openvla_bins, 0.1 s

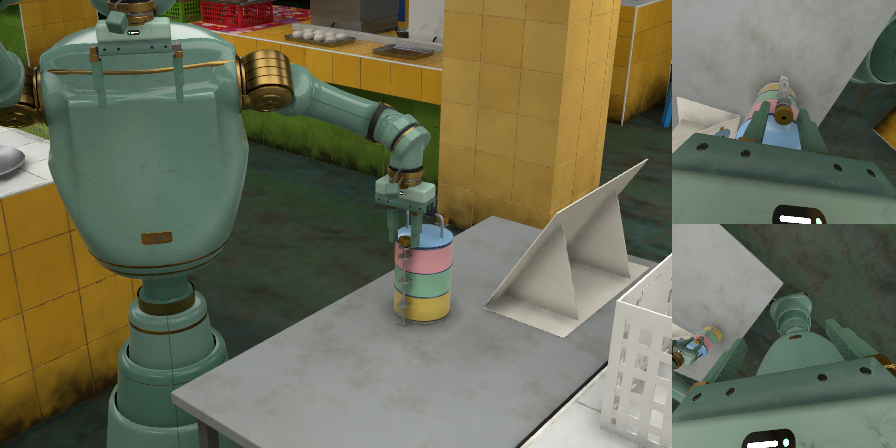R -312 -204 1327, 1 92 40, -98 9 -17, 110. L 137 29 1657, 2 92 40, -83 -21 52, 39. Base. Camera 1661, -1 -92 -40

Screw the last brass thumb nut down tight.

128 128 128 128 128 128 255 128 127 129 128 87 110 90 128 128 128
